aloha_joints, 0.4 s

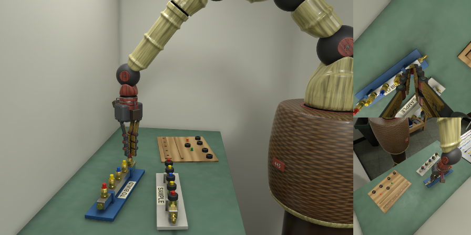R joints 23 45 28 69 0 38 -144, 652 -265 945, -1 1 -100, -86 -51 0, 8. Torso joints 410. Base. Camera 771 769 1333, -27 -93 -24, -96 27 3
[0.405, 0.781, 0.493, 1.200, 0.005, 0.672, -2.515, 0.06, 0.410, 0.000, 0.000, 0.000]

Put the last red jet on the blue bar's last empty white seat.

[0.405, 0.788, 0.496, 1.197, 0.005, 0.664, -2.515, 0.04, 0.410, 0.000, 0.000, 0.000]
